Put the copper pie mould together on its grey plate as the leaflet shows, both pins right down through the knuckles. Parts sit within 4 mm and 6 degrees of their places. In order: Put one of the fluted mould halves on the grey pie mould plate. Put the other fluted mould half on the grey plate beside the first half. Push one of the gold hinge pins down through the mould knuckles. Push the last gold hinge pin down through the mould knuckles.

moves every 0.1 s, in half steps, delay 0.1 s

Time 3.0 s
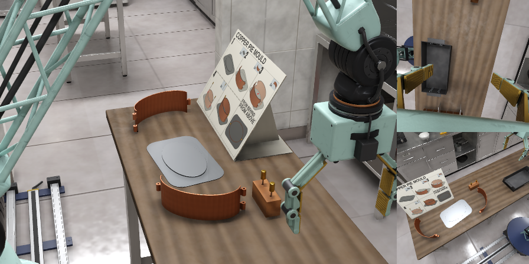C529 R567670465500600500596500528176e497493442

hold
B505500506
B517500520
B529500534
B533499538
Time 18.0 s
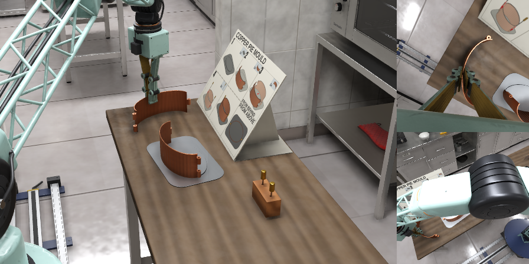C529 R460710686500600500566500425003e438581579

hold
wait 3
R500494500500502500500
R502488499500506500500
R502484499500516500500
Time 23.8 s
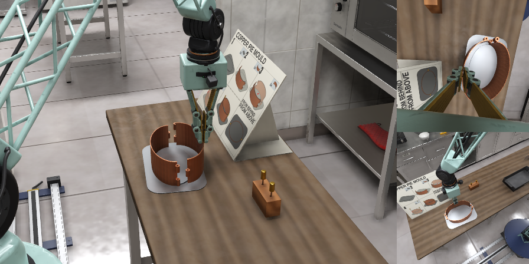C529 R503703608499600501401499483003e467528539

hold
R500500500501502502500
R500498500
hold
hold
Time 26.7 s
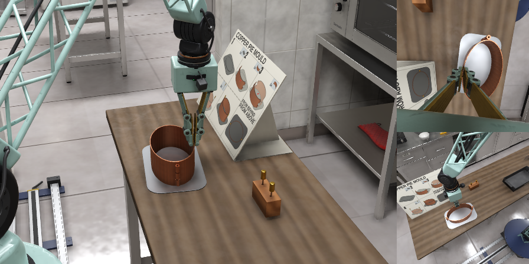C529 R496705606499600501401499485006e464527540

hold
hold
hold
hold
hold
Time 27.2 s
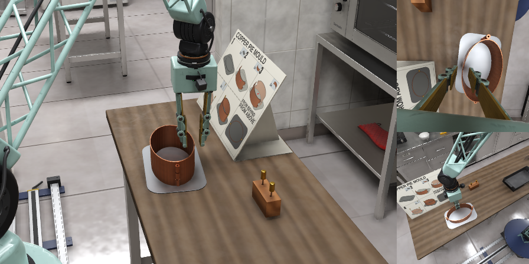C529 R496705607498600501401499486038e464528540

R500488500
R502476499500498500500
R506462494500492500500
R514458486500484500500
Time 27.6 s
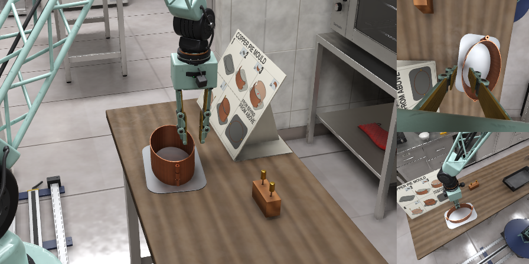C529 R496701606498600501401499484038e464526539

R534466465500474500500
R555480446499466498500
R574492434499462498500
R576496427497462499500
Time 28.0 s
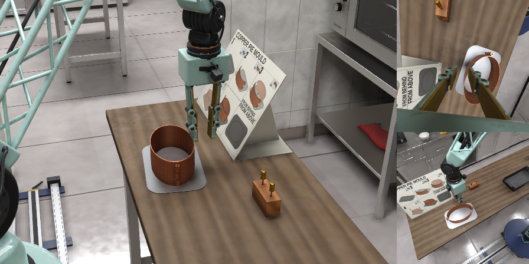C529 R505695598499600502407500464038e467521532

R579498423497462499500
R580500425499462498500
R579498423499464498500
R577498424498464497500
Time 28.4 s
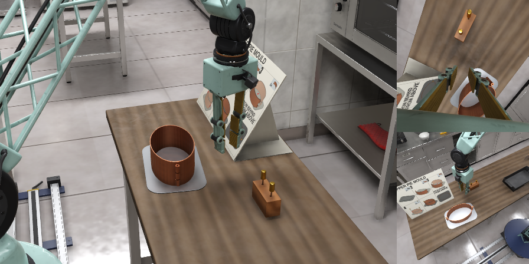C529 R522695582499600502421500439038e477518523

R574498431498466497500
R566498437496468498500
R555498449496474498500
R541500461498480497500
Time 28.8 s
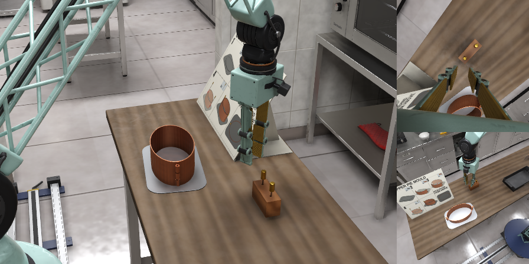C529 R537695567499600501438500421038e487517514

R528498474498488497500
R518500483498492497500
R507500493
hold
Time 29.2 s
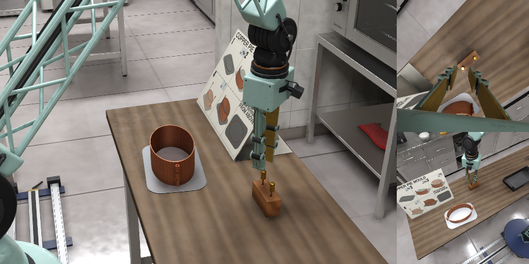C529 R542694562500600501446500416038e491517510

hold
R500500500
hold
hold
R501508502
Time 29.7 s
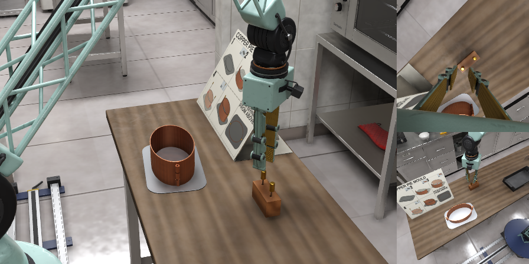C529 R542694562500600500446500416038e491517510

R501518502
R503530501
R502534499
R500530500500500500500
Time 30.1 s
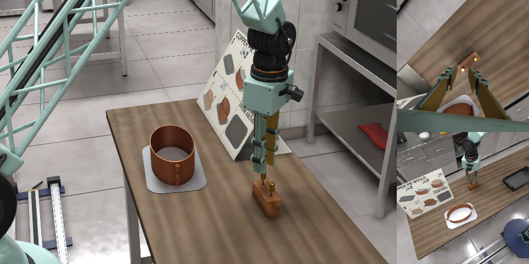C529 R543698562500600500446500416038e492519512

R500520500
hold
hold
hold
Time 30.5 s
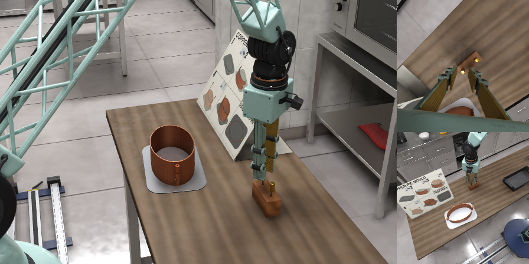C529 R543702562500600500446500416038e494522513

R500500500500500500462
hold
hold
hold
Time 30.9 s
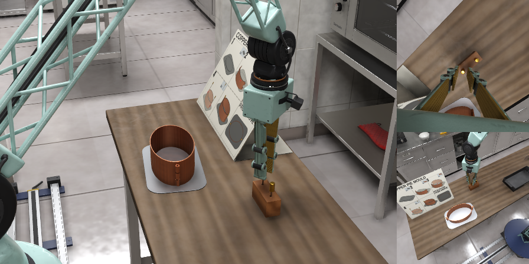C529 R543702562500600500446500416022e494522513

hold
hold
hold
hold
R500480500
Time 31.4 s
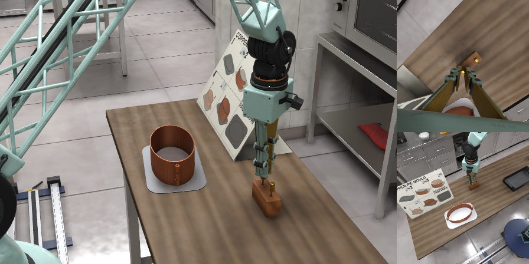C529 R543702562500600500446500416012e494522513

R500458500
R500428500
R495416503500498500500
R471428507498486501500
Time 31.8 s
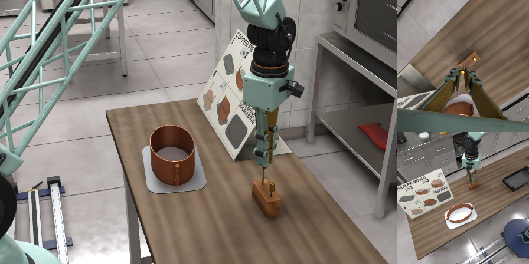C529 R543692562501600501446501416012e490517510

R442452515498472501500
R419474523498464501500
R406480525498462501500
R400486526499464503500
